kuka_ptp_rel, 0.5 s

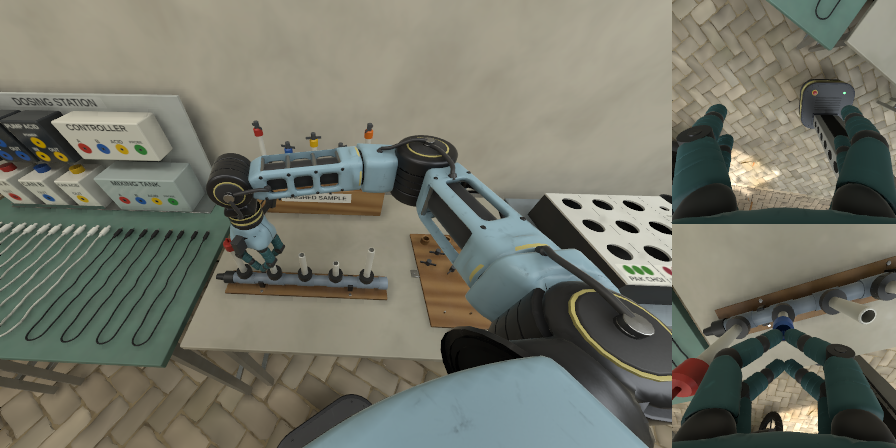R joints 89 24 -90 94 -91 89 27, 464 -41 948, 0 0 -100, -73 -68 0, 1, tips 18 -9 131, 19 8 131, -19 7 129, -19 -6 130. L joints 123 95 -99 127 -77 111 -56, 328 377 1068, 0 0 -100, 0 -100 0, 112, tips 19 66 131, 19 -66 131, -19 -66 131, -19 66 131. Torso joints 688. Base. Head -29 47. Camera 123 -37 1388, 59 -34 -73, -49 -87 0

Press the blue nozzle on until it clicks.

R: PTP_REL {A1 -0.58, A2 -0.03, A3 -0.40, A4 -0.12, A5 -0.55, A6 -0.59, A7 -0.07}
R: GRIP(0.0)
R: SET_thumb({thumb_x 0.0, thumb_y -3.8, thumb_z 1.6})
R: SET_index({index_x 0.0, index_y 6.8, index_z 3.2})
R: SET_middle({middle_x 0.0, middle_y 6.6, middle_z 2.8})
R: SET_ring({ring_x 0.0, ring_y -5.6, ring_z 1.7})
L: PTP_REL {A1 -0.02, A2 -0.06, A3 -0.02, A4 -0.05, A5 -0.01, A6 -0.03, A7 0.01}
